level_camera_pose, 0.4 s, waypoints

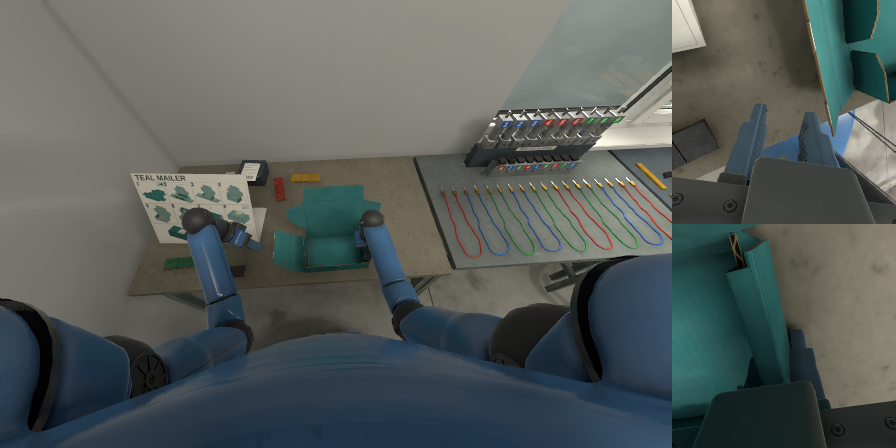R 118 843 399, 0 100 0, 100 0 9, 13. L -288 713 352, 36 92 13, 88 -29 -38, 30. Base. Camera 858, 0 85 53, 100 0 0
R530711350500600500600500509013 L428678338536592513588471462030 B500500500

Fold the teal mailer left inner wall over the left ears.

R530711350500600500600500509000 L427689339542590509590459487030
